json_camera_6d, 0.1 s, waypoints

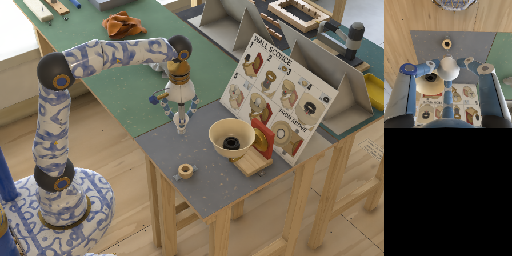R -34 -31 1508, 1 73 69, -10 -68 72, 39, tips 0 -26 146, 24 13 146, -25 14 146. Base. Camera 1266, 0 -73 -69
{"arm": {"position": [-0.034, -0.031, 1.508], "rotation": [-0.995, 0.077, -0.066, -0.101, -0.683, 0.723], "gripper": 0.039, "thumb": [0.000, -0.026, 0.146], "index": [0.024, 0.013, 0.146], "middle": [-0.025, 0.014, 0.146]}, "base": [0.000, 0.000, 0.000]}

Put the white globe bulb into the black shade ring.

{"arm": {"position": [-0.002, -0.037, 1.501], "rotation": [-0.872, 0.343, -0.349, -0.489, -0.598, 0.634], "gripper": 0.024, "thumb": [0.000, -0.014, 0.141], "index": [0.009, 0.005, 0.139], "middle": [-0.010, 0.006, 0.139]}, "base": [0.000, 0.000, 0.000]}
